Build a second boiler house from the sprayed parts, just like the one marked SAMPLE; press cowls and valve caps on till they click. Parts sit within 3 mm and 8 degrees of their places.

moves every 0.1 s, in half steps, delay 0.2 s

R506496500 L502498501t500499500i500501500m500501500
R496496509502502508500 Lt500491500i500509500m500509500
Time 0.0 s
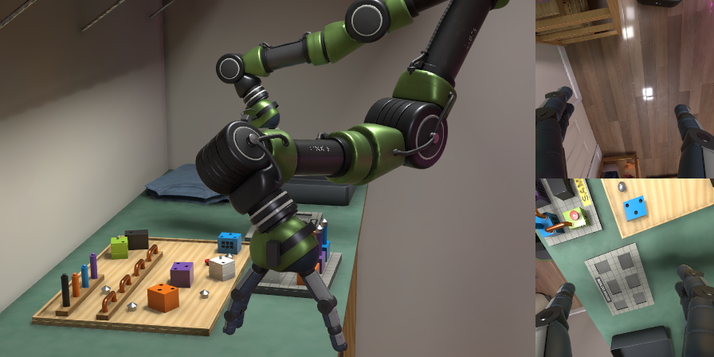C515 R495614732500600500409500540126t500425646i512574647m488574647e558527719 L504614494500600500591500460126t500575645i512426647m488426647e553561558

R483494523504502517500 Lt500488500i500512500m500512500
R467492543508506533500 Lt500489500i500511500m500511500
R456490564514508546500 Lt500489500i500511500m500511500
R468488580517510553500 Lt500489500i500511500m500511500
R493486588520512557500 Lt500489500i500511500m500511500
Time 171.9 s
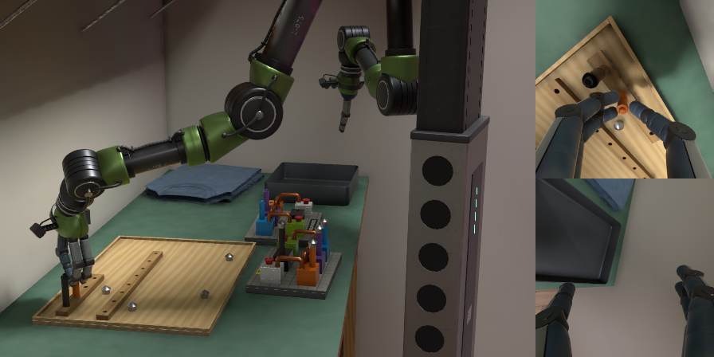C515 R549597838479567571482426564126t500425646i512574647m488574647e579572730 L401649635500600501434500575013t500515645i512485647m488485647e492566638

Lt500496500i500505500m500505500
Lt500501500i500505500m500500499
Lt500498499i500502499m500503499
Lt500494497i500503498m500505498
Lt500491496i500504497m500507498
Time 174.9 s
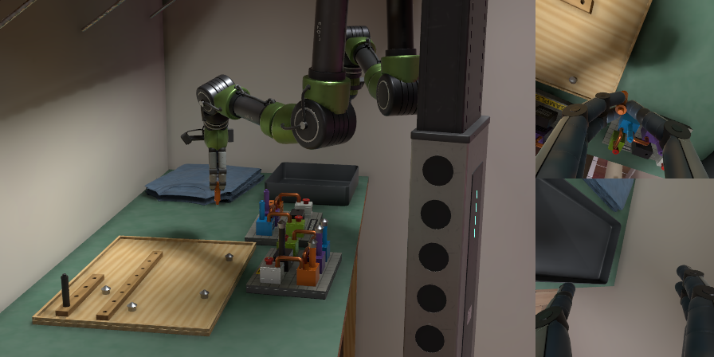C515 R549597838479567571482426564126t500425646i512574647m488574647e579572730 L470626732500600496489504599002t500509645i512492646m488489647e527574649

L614498657500528498500
L613506653501528498500
L603528639502526500500
L590548618502522500500
L562560583
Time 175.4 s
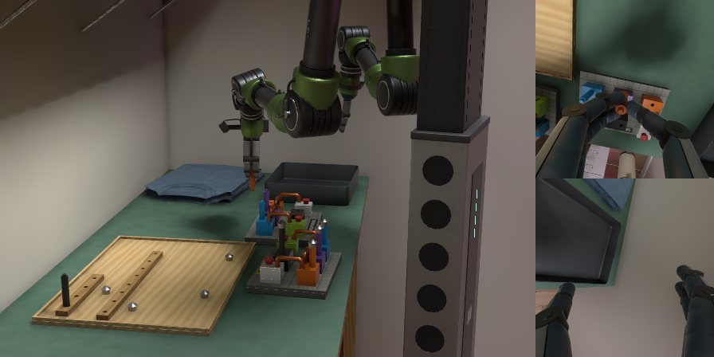C515 R549597838479567571482426564126t500425646i512574647m488574647e579572730 L491626762499600494507506600002t500509645i512492646m488489647e522572665

L539558550502510500500
L518542524
L508524508
hold
hold
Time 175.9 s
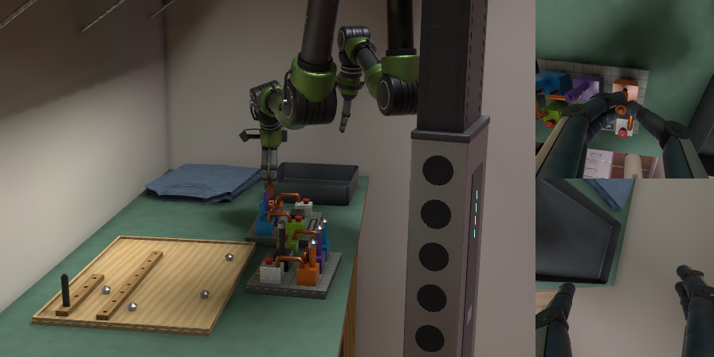C515 R549597839479567571482426564126t500425646i512574647m488574647e579572730 L501636776499600494516506599002t500509645i512492646m488489647e521568678

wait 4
L499498496
hold
hold
L501498496
Lt500493497i500504499m500509496
hold
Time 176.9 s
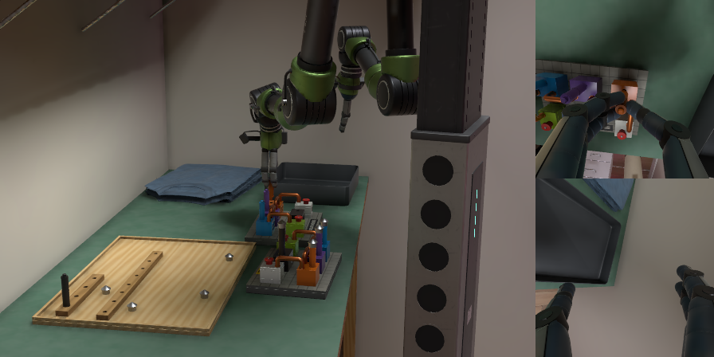C515 R549597838479567571482426564126t500425646i512574647m488574647e579572730 L501637776499600495516505599002t500509645i512492646m488489647e521568678

hold
L501502498500500498500
L501504498498500499500
L502508500
L502510500
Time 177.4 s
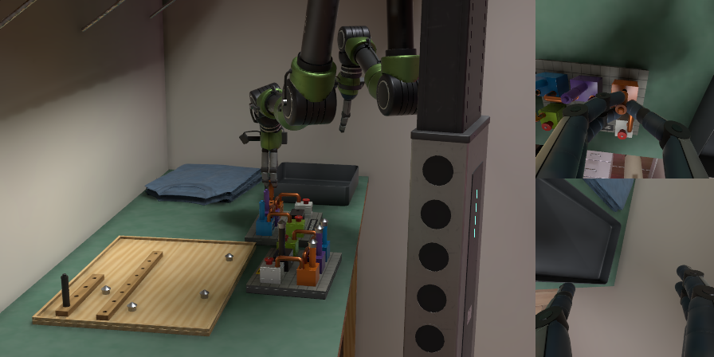C515 R549597838479567571482426564126t500425646i512574647m488574647e579572730 L501637776499600495516505599002t500509645i512492646m488489647e521568678

L502512500500500498500
L501514498
L501516498
L501520496
hold
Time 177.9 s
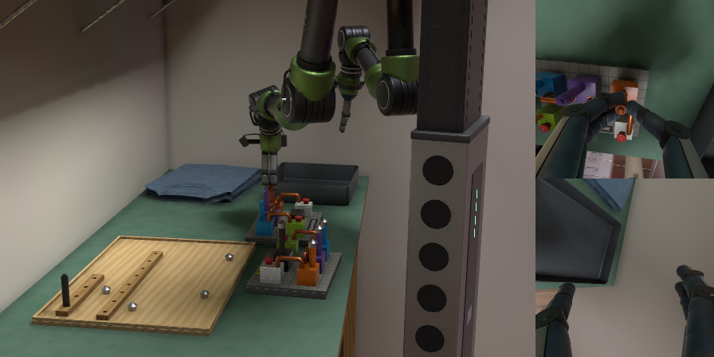C515 R549597838479567571482426564126t500425646i512574647m488574647e579572730 L501639776500600494516506598002t500509645i512492646m488489646e520568680

hold
hold
hold
L502506491
L504498491
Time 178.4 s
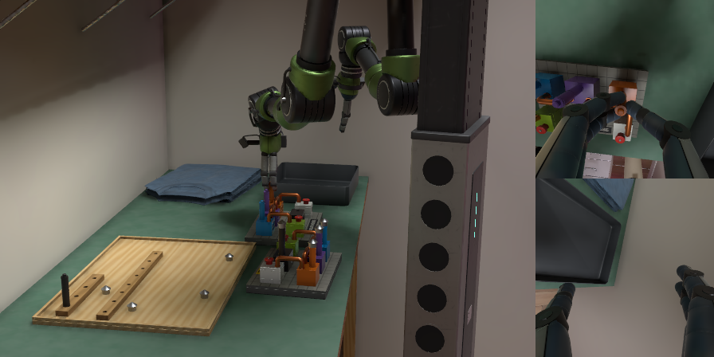C515 R549597838479567571482426564126t500425646i512574647m488574647e579572730 L501640776500600494516505599001t500509644i512492646m488490646e520567680

L504490491
L502486493
L501486496
L501488498
hold
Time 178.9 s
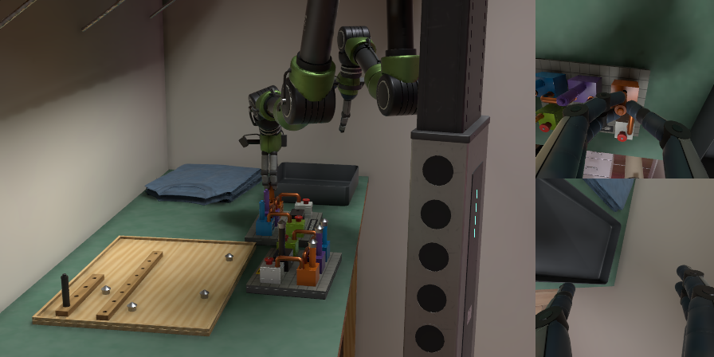C515 R549597839479567571482426564126t500425646i512574647m488574647e579572730 L501639776501600494516506598002t500509644i512492646m488489646e520568679

L501496498
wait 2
L500500500502500501500
L499502502503500503500
L500506500
L500508500
